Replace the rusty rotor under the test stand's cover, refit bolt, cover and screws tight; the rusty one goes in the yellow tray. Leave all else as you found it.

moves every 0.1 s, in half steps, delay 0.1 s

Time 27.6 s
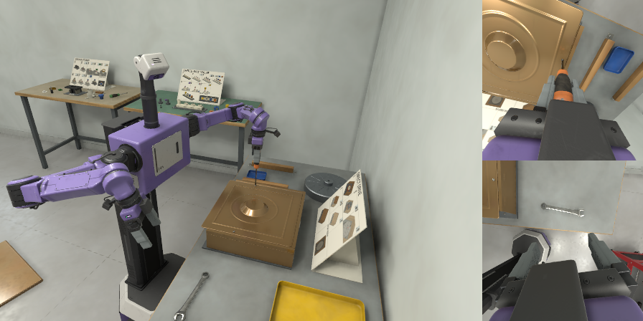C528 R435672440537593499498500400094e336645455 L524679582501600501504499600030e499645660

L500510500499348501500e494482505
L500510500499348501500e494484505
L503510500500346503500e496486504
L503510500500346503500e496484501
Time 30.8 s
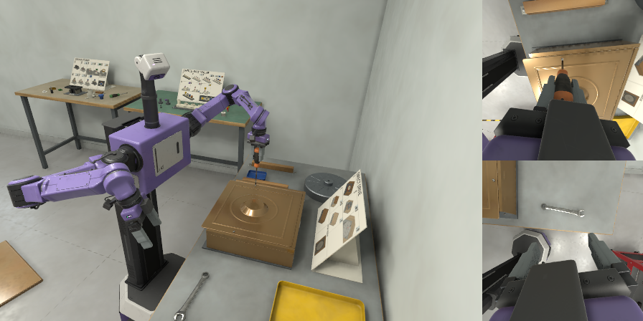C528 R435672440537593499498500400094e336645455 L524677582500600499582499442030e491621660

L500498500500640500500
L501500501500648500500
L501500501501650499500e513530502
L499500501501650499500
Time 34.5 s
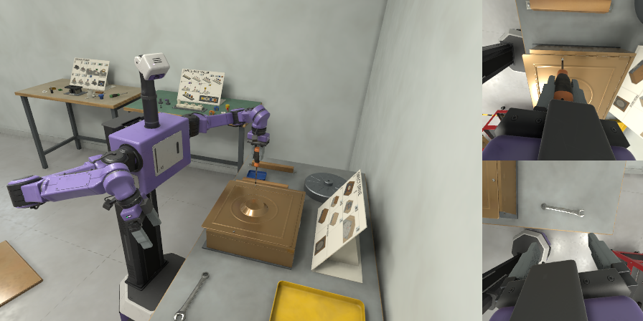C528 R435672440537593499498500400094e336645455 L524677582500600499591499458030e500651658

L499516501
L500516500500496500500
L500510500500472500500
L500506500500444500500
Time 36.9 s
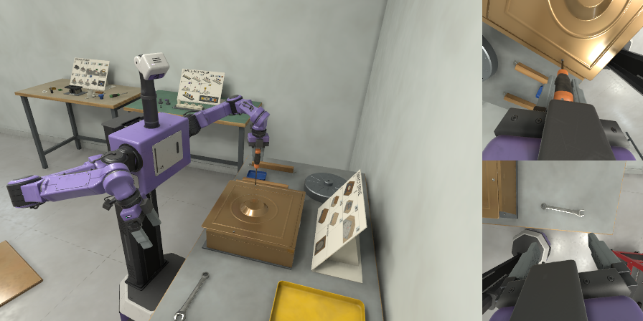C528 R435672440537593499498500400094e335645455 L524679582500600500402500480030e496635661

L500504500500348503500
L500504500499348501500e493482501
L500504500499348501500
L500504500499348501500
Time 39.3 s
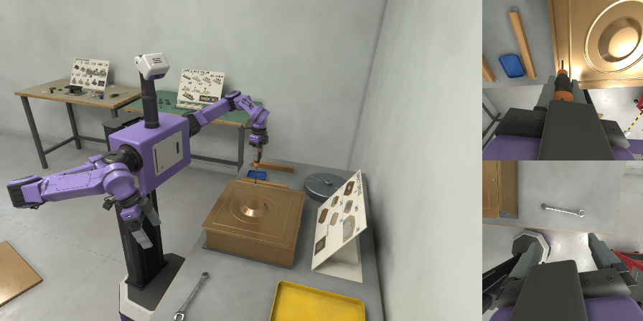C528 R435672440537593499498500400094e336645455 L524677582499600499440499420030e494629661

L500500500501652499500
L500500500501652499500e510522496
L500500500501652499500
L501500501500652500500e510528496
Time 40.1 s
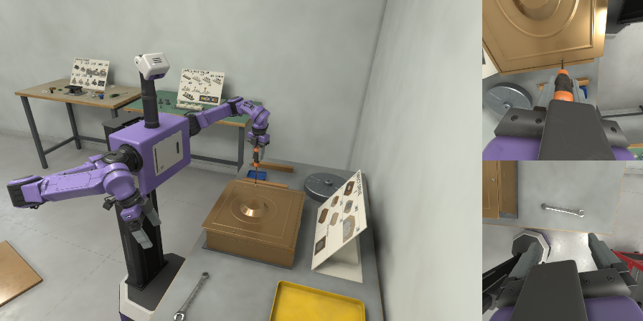C528 R435672440537593499498500400094e335645455 L524677582499600501425499567030e497637660

L500498500500652500500
L500500500500650500500e507528496
L500500500500650500500
L500500500500652500500
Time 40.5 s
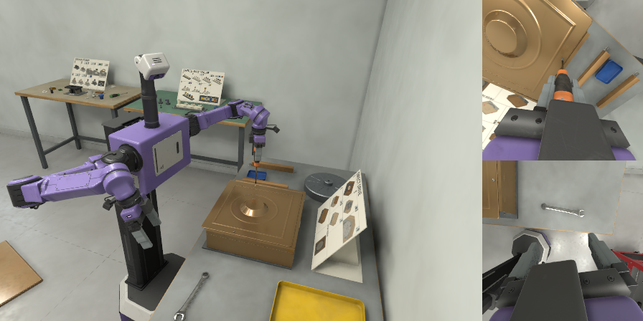C528 R435672440537593499498500400094e335645455 L524677582500600501498499600030e498640660

L500500500500652500500
L500500500500652500500e506530497
L500500500500652500500
L500498500500652500500
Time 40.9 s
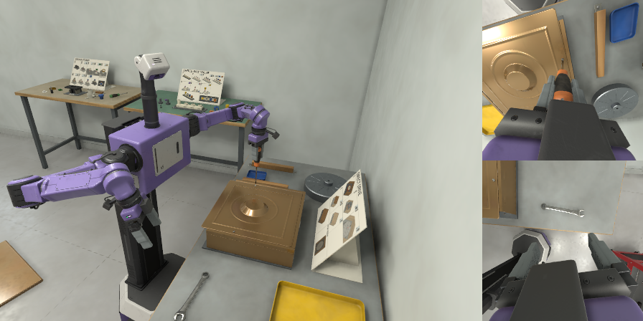C528 R435672440537593499498500400094e336645455 L524677582501600500572499569030e499644659

L500498500500652500500
L500498500500648500500e506530495
L500500500500634500500
L500500500500612500500
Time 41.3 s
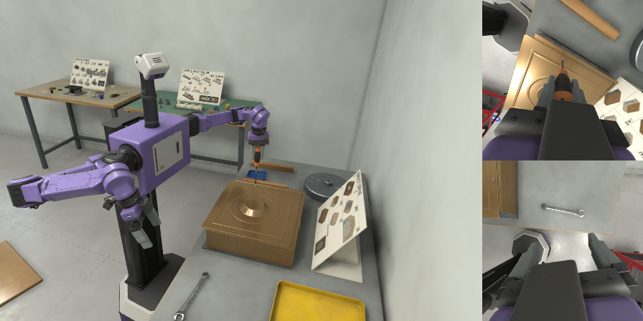C528 R435672440537593499498500400094e335645455 L524676582501600500600499495030e500648658

L500500500500574500500
L500500500500540500500
hold
hold
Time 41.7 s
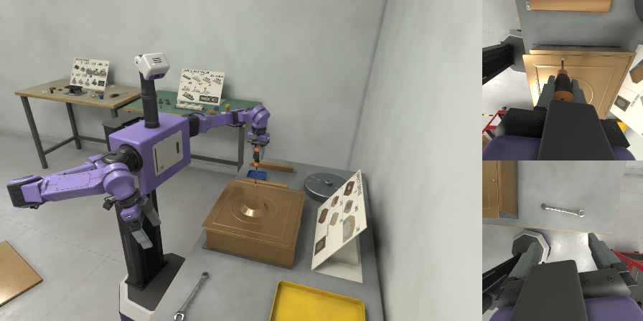C528 R435672440537593499498500400094e335645455 L524677582500600499589500455030e501652657

hold
hold
L499504501
L499510501
L499514501
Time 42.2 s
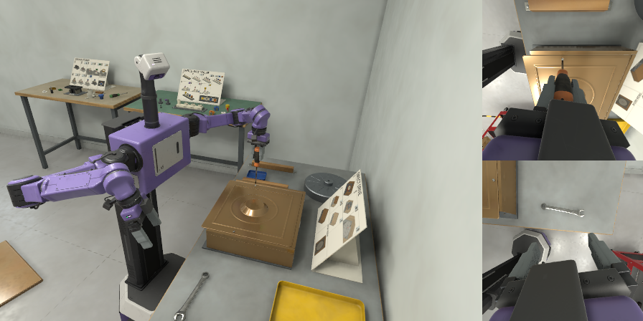C528 R435672440537593499498500400094e336645455 L524677582500600499589499455030e500652658

L500514500499496499500
L500510500499474499500
L500506500500444500500e498496504
L500504500500406500500
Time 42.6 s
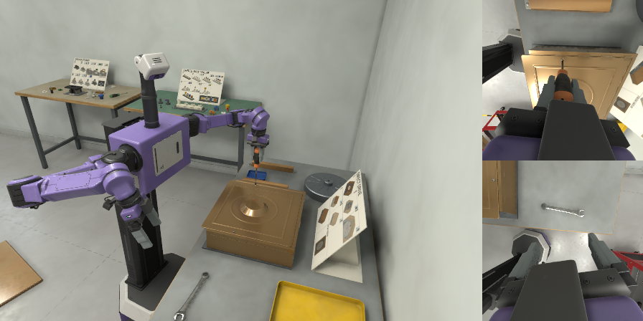C528 R435672440537593499498500400094e336645455 L524679582501600499592499461030e500653658

L500504500500378500500
L500504500500360500500
L500504500499352501500e495478507
L501504501499350501500
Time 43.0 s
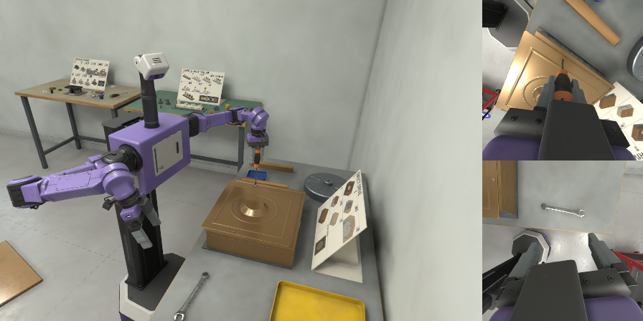C528 R435672440537593499498500400094e336645455 L524679582502600500595498533030e499648659

L501504501499348501500
L501504501499348501500
L500504500500348500500e497476500
L500504500500348500500
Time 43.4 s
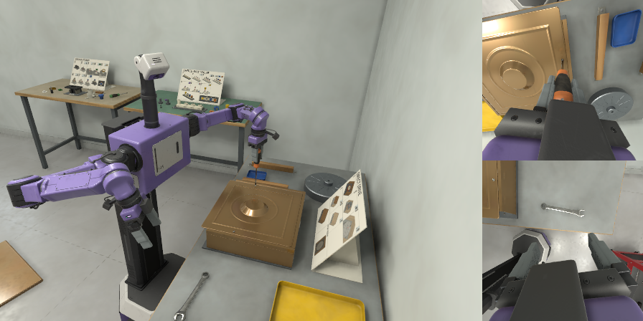C528 R435672440537593499498500400094e335645455 L524679582501600500550499587030e499645660

L500504500500348500500
L501504501499348501500
L501504501499346501500e496482501
L501504501499346501500
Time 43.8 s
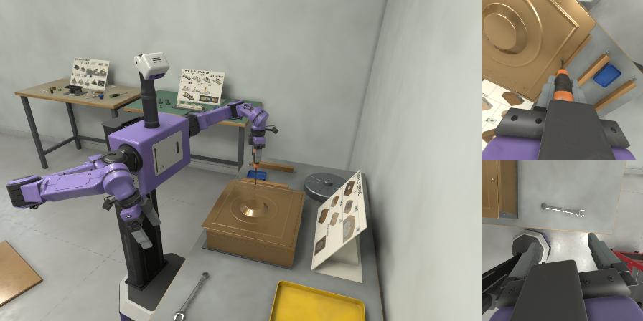C528 R435672440537593499498500400094e335645455 L524678582501600501471500596030e498641660

L503504500500348500500
L500504500501348501500
L500504500500348500500e494478500
L501504501500348500500
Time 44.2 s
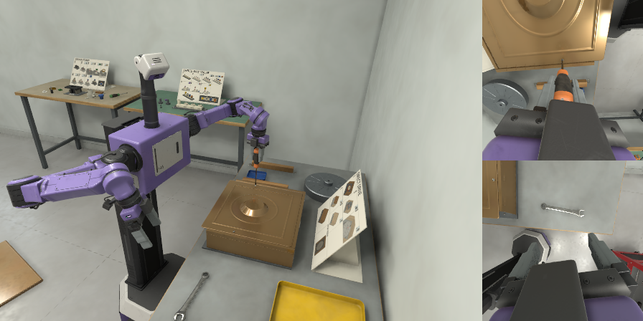C528 R435672440537593499498500400094e335645455 L524678582500600501410500543030e497638660

L501504501499348501500
L501504501499348501500e493478501
L500504500499348501500
L500504500500348503500e494480500
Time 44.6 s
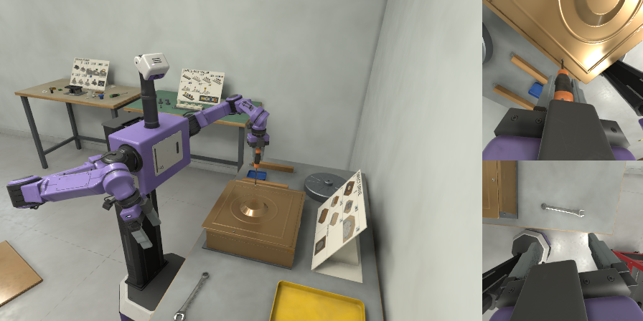C528 R435672440537593499498500400094e336645455 L524678582500600500407500464030e496634661

L500504500500346503500
L500504500499346501500
L500504500499348501500e492478500
L500504500499348501500
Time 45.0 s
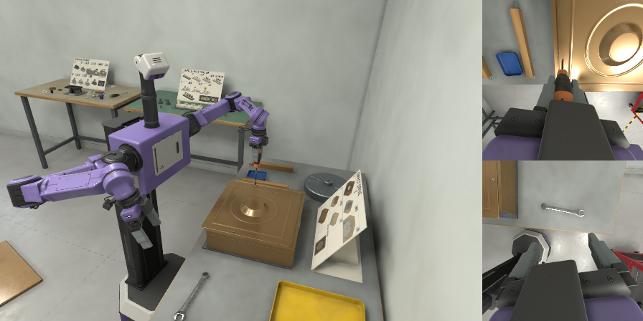C528 R435672440537593499498500400094e335645455 L524678582500600499464499407030e495630661

L500504500499348501500e492480500
L500504500499348501500
L500504500499350501500
L500504500499366501500e490476498
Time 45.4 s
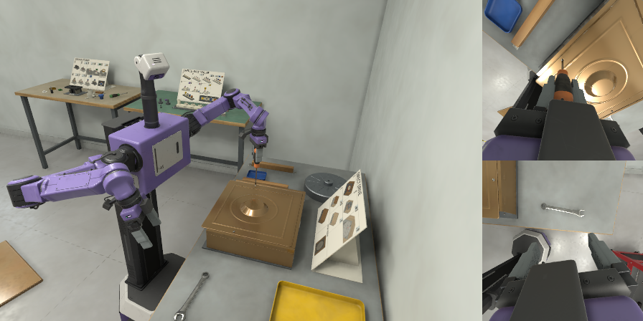C528 R435672440537593499498500400094e336645455 L524678582501600499543499410030e493627661

L500502500499388501500
L500496500499424501500e489474497
L500488500499462501500
L500486500499510501500
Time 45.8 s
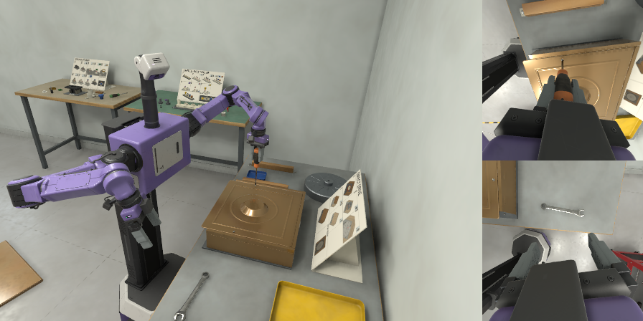C528 R435672440537593499498500400094e336645455 L524678582501600500585499447030e491623660

L500486500500552500500
L500492500500592500500
L500496500501620499500
L500498500501638499500e513528502
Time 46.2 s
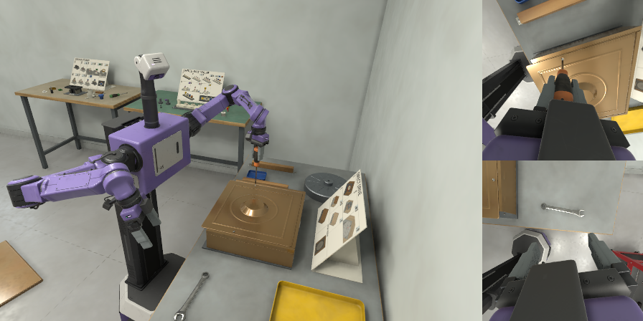C528 R435672440537593499498500400094e336645455 L524676582501600499567499426030e491622660

L500500500501646499500
L499500501501650501500
L499500501501652501500e513530502
L499500501501652501500
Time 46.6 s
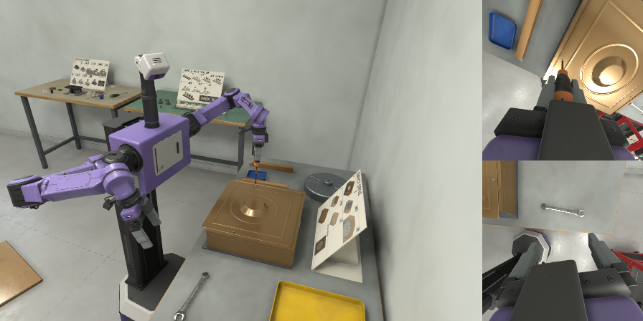C528 R435672440537593499498500400094e336645455 L524676582500600499484499401030e493627661

L500500500501652499500
L501500501501652499500e511528498
L501498501501652499500
L500500500500652500500
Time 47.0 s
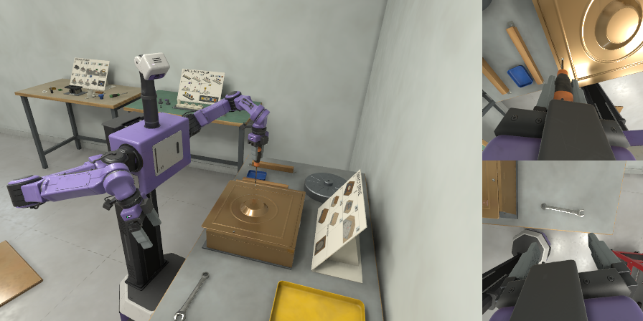C528 R435672440537593499498500400094e336645455 L524676582499600500416500445030e495631661

L500498500500652500500
L500500500501652499500e510528499
L500500500501652499500
L501500501501652499500
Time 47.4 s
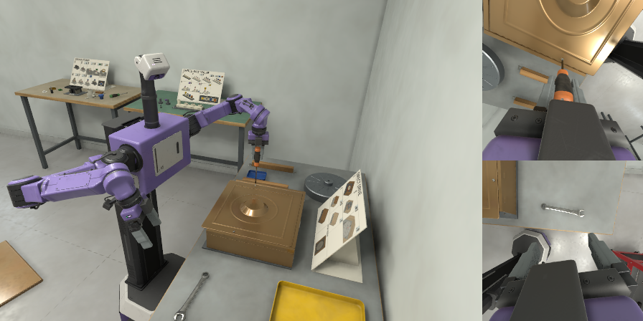C528 R435672440537593499498500400094e336645455 L524676582500600501401500514030e496634660

L501500501501652499500
L500500500500652500500e507522496
L500498500501652499500
L500498500503652500500e509526495
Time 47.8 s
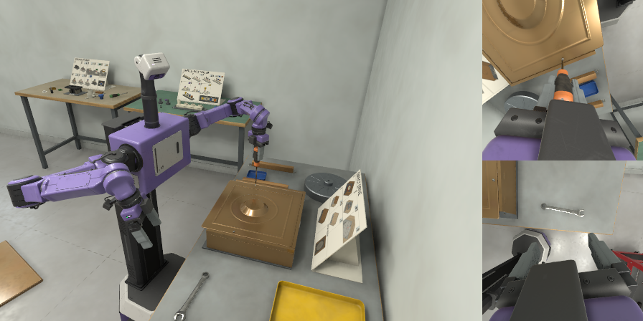C528 R435672440537593499498500400094e336645455 L524676582500600501443499583030e497637660

L500498500501650499500
L500500500500652500500
L500500500500652500500e506528497
L499500501500652500500
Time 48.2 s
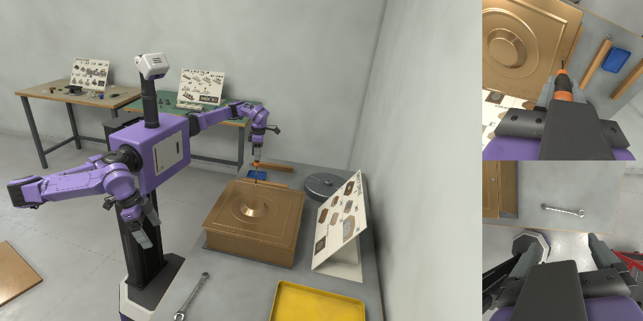C528 R435672440537593499498500400094e335645455 L524676582501600501532499595030e499642660

L499500501501652499500
L500500500501652499500e506528495
L500500500503652500500
L500498500503652500500e507532493
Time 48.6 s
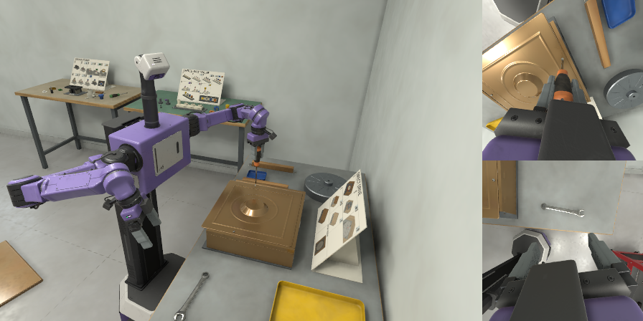C528 R435672440537593499498500400094e335645455 L524676582502600500587498550030e499645659

L500498500501648501500
L500500500500632500500
L500500500500610500500
L500500500500574500500
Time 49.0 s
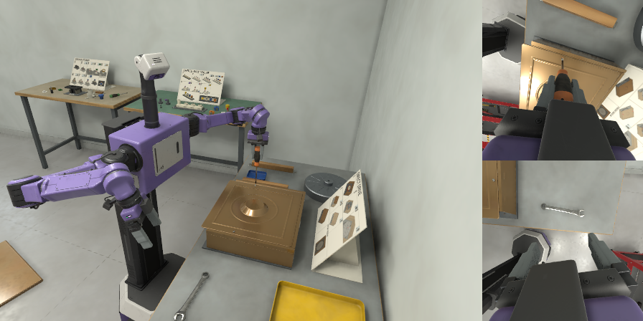C528 R435672440537593499498500400094e335645455 L524676582501600499597499475030e500650658

hold
hold
L500500500500506500500
hold
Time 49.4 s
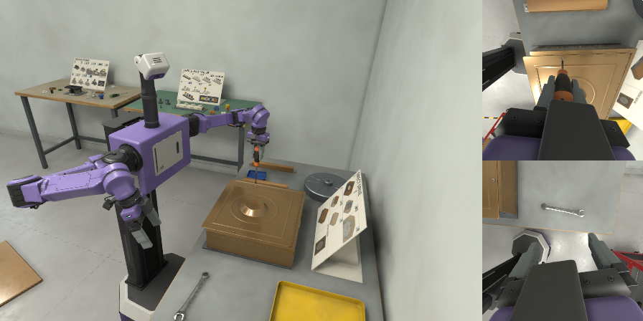C528 R435672440537593499498500400094e335645455 L524676582501600499588499452030e500652658

hold
hold
L500504500
L500510500
L500514500e500512497
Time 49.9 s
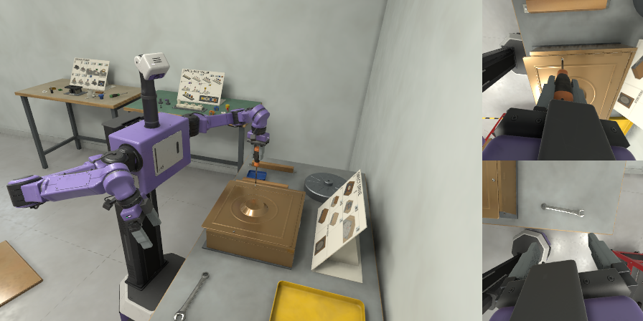C528 R435672440537593499498500400094e335645455 L524676582501600499587499451030e500652658

L500514500501494501500e500514503
L500510500500472500500e500506497
L500506500500442500500
L500504500500404500500
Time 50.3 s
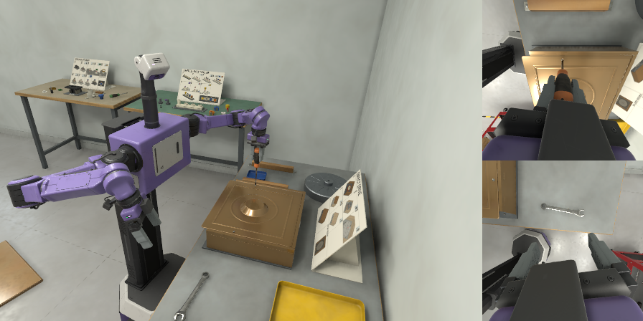C528 R435672440537593499498500400094e336645455 L524678582501600499591499458030e500653658

L500504500500376500500
L500502500499358501500
L500502500499350501500e494472508
L501502501499346501500
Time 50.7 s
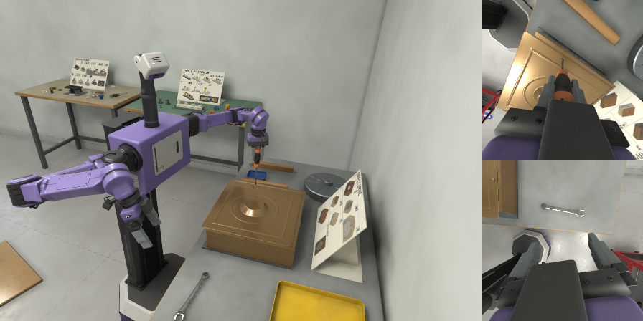C528 R435672440537593499498500400094e335644455 L524678582501600500598499521030e500649659

L500502500500346500500
L500502500500346500500e496476504
L500502500500346500500
L501502501500344500500
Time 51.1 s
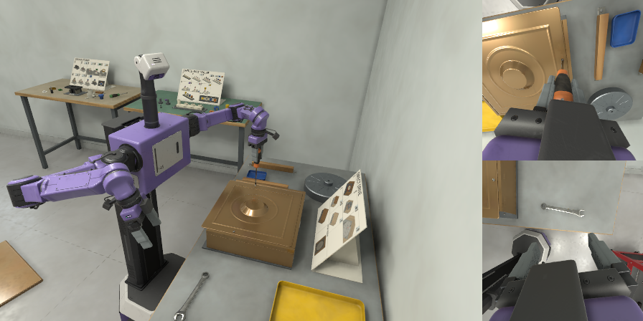C528 R435672440537593499498500400094e335645455 L524678582501600501550499587030e499645659

L501502501500344500500e496476501
L501502501500344500500
L501502501500346500500
L500502500500346500500e496478501
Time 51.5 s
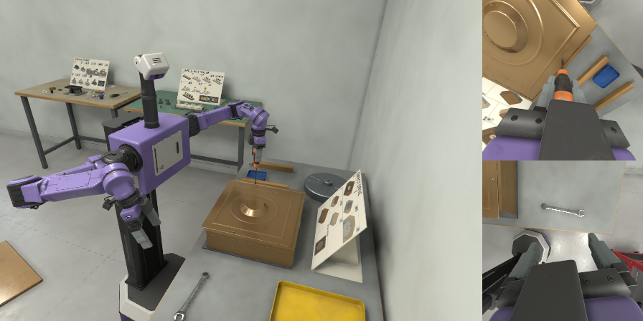C528 R435672440537593499498500400094e336645455 L524678582500600501468499595030e498641660

L500502500500346500500
L500502500500346500500
L500502500500346500500e494478500
L501502501500346500500
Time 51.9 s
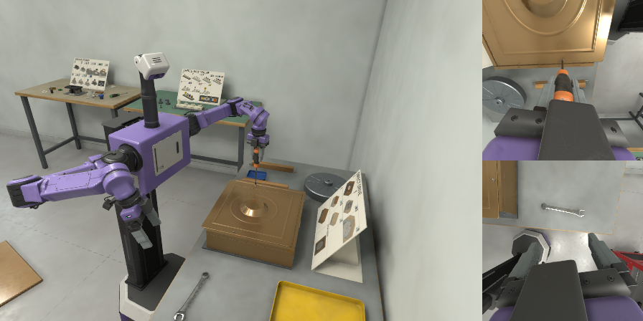C528 R435672440537593499498500400094e335645455 L524678582500600501404500530030e497636660

L501502501500346500500
L501502501499346501500e493480501
L500502500500346500500
L500502500500346500500
